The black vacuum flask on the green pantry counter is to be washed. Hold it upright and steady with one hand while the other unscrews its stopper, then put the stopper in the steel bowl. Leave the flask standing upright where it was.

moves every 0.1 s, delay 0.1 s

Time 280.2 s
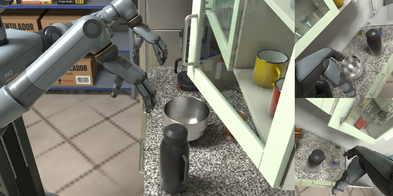C534 R488625432500600501593501463096t517487622i529606624m506607625r482607621e400617393 L499642526501600500407501538096t517513622i529394623m506393625r482393621e441636609

hold
Rt500499499i500502499
Rt500492497i501509496m500505498r500502499
Rt500484492i502513492m500514492r499510495
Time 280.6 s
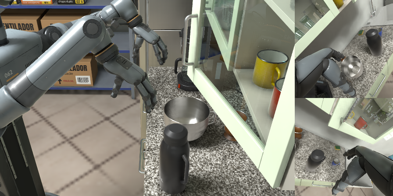C534 R488625432500600501593501463096t517487622i529606623m506607625r482607621e400617393 L499642526501600500407501538096t517513622i529394623m506393625r482393621e441636609

Rt500480488i502520486m500516488r499514491
Rt500483488i502517486m500515488r498520485
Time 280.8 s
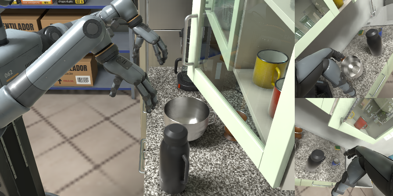C534 R488625432500600501593501463096t517476617i530615619m506616620r481613618e400617393 L499642526501600500407501538096t517513622i529394623m506393625r482393621e441636609

Rt500491491m500512490
Rt500496495m500508494r499510492
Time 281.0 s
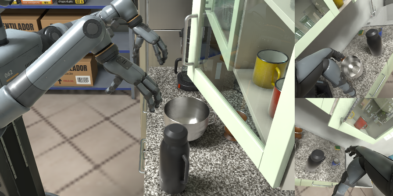C534 R488625432500600501593501463096t517466609i531626609m506625612r480624609e400617393 L499642526501600500407501538096t517513622i529394623m506393625r482393621e441636609

Ri500502498
hold
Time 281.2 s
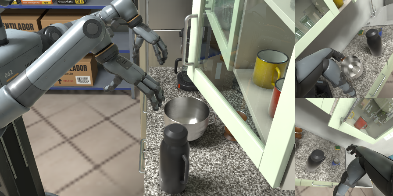C534 R488625432500600501593501463096t517464607i532629607m506630608r480630605e400617393 L499642526501600500407501538096t517513622i529394623m506393625r482393621e441636609

R500503501501501498500 L501500497
R500508502502503496500 L503501493499501500500
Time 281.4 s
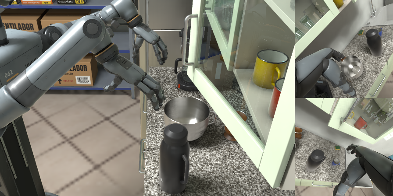C534 R488625432500600501593500463096t517464607i532630606m506631608r480631604e400617393 L499642526501600500407501538096t517513622i529394623m506393625r482393621e441636609

R501518504504508492500 L506503486498503501500
R501529508507512487500 L510505478498505502500
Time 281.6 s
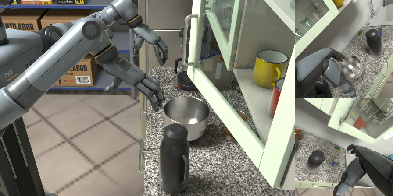C534 R488628433504600503592497460096t517464607i532630606m506631608r480631604e398619392 L499643524500600499408501539096t517513622i529394623m506393625r482393621e443637607

R501537510509515483500 L513506472497505502500
R502539511510515482500 L513506469497506502500
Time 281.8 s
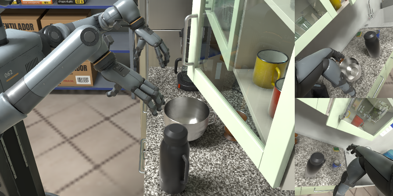C534 R488635435516599507586490450096t517464607i532630606m506631608r480631604e395624389 L502644519498600497409500542096t517513622i529394623m506393625r482393621e447638603

R501539511510515482500 L513506469497506502500
R501539512510515482500 L514506470496506502500
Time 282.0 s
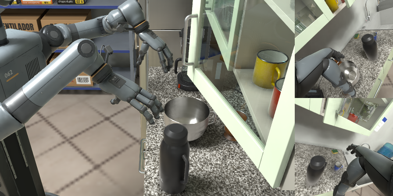C534 R490643438530595512578483440096t517464607i532630606m506631608r480631604e393629387 L504645512496600495411499546096t517513622i529394623m506393625r482393621e452640598

R501538512509516483500e499528499 L513507470496506502500
R501537512509515483500 L513507470496506502500
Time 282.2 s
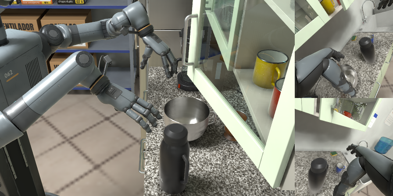C534 R490653441547587514565477428096t517464607i532630606m506631608r480631604e392635387 L508647504494599492414499551096t517513622i529394623m506393625r482393621e456642593

R502538512509515483500 L514507470496506502500
R502537512509515483500 L514506469496506502500
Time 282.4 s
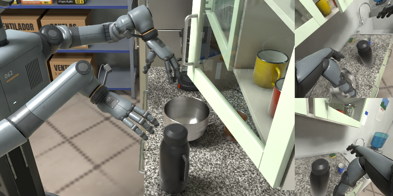C534 R491659443556582514556475421096t517464607i532630606m506631608r480631604e393641388 L510648499492599490416498554096t517513622i529394623m506393625r482393621e459644587

R501536512509514484500e512513511 L513506470496505502500
R501533513509513485500e521479512 L512506473497505502500
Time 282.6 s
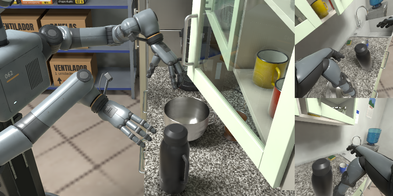C534 R492669446569571512541474413096t517464607i532630606m506631608r480631604e395645390 L514650490489599488419498559096t517513622i529394623m506393625r482393621e461645582

R502532512508513485500e534451521 L512506474497505501500
R503534510508515484500e541453533 L512506473496505501500e504502487
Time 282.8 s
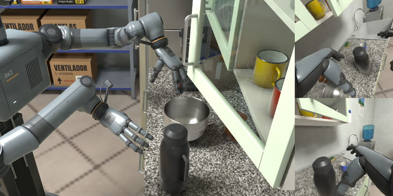C534 R492673448576564510533475409096t517464607i532630606m506631608r480631604e402635394 L515650486487598487421498561096t517513622i529394623m506393625r482393621e463645577

R503536509509516484500e542472543 L514506471496506502500e508503474
R503537510509515484500e539493547 L515506470497506503500e508504469
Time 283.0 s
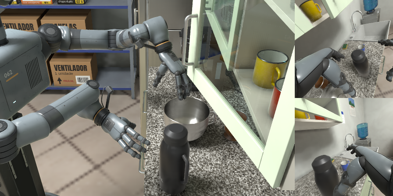C534 R493681450584554504520477405096t517464607i532630606m506631608r480631604e412629403 L518652480486598484423499564096t517513622i529394623m506393625r482393621e465645571

R503537510509515484500e533510548 L514507468496506502500e507501470
R502538511509515483500e527522548 L513506469496506501500
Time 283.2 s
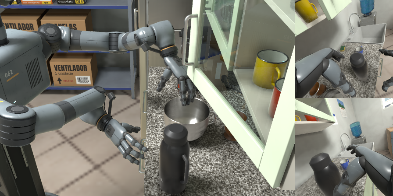C534 R494688452590543498506482402096t517464607i532630606m506631608r480631604e419630413 L521653473482597483427498568096t517513622i529394623m506393625r482393621e467645564

R502536512509515484500e520530546 L512506471497505502500
R502532512508513486500e513531541 L511505474497504502500
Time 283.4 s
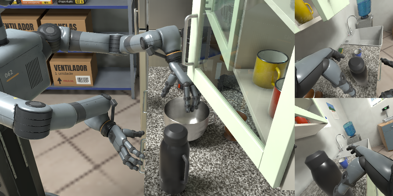C534 R495696454594532490493489401096t517464607i532630606m506631608r480631604e424637423 L524655466480596482430499571096t517513622i529394623m506393625r482393621e468645558

R502527510507510488500e507527533 L509504479497504501500
R501519507505507492500e504518525 L506503485498503500500
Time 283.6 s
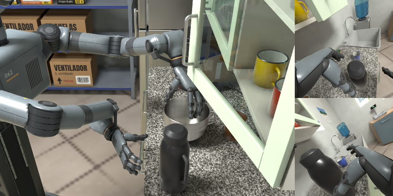C534 R496702457596523483483495402096t517464607i532630606m506631608r480631604e425643431 L526656461478595480432499574096t517513622i529394623m506393625r482393621e468644553

R500510504503504496500e502510515 L503501491
R499503501501502498500 L500500497499500500500
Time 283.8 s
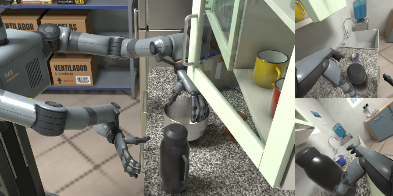C534 R496705458596518479479500402096t517464607i532630606m506631608r480631604e426645434 L527657458477595480434500575096t517513622i529394623m506393625r482393621e468643550

R499501500
hold
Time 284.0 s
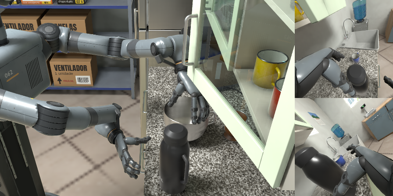C534 R496706458596517478477500403096t517464607i532630606m506631608r480631604e426645435 L527656457477595479434500575096t517513622i529394623m506393625r482393621e468644550

hold
R505500499t500505503i499496504m500496504r501495504 L499503498t500499500r500503500
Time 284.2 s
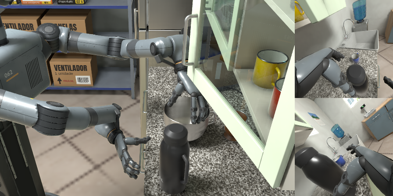C534 R496706458596517478478500403096t517464607i532630606m506631608r480631604e426645435 L527656457477595479434501575096t517513622i529394623m506393625r482393621e468644550

R512500497t500505504i499495504m500495504r501494505e502495506 L497507496500501500500t500491503i500505502m500503501
R520501495t500504505i499495504m500495504r501494505e504491513 L495513493500503500500t500499501i500502501m500502500r500502500
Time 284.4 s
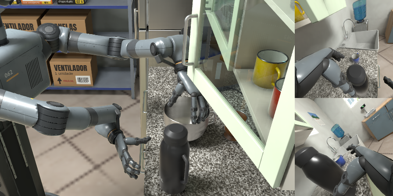C534 R497706458596517478477500403096t517466608i532628608m506629610r480628606e426645436 L527657457477595479434501575096t517512622i529394624m506393625r482395621e468644550

R527500493t500503504i499495504m500495504r500495504e505490519 L494517491500506500500m500502500
R530500493t500507504i500495503m500497501e504491521 L493520491500509500500
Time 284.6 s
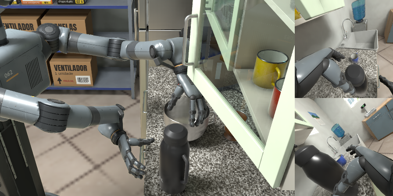C534 R502707456596517478478500403096t517469612i531625610m506626612r480625609e427643440 L526660455477595480436501577096t517509623i529397624m506395625r482396621e468646549

R530500492t500499500i500499501m500499501e503495521 L492519491500511500500
R529500493t500504502i500498501m500499500e501500518 L491519491500511500500
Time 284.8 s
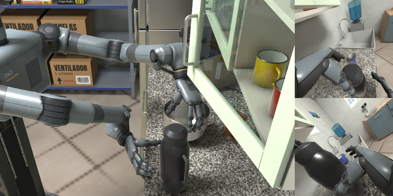C534 R509707455596517478478500403096t517472614i531622613m506623613r480622611e428642444 L524665453475595482442501581096t517511622i529397625m506396625r482396621e468647548

R528499493t499514507i500493504m500495502 L491518492500510500500
R523500494t500501501i500500501m500500501 L492515493500508500500
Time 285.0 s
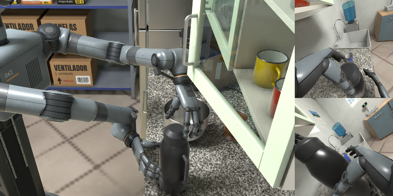C534 R515707453596517478477500403096t517473614i531621613m506623613r480622611e428643448 L522669452474595484449500586096t517511622i529397625m506396625r482396621e467648546

R518500496t500508504i500496502m500498501 L494512495500505500500
R513500497t500491496i500504498m500502500 L496508497500503500500
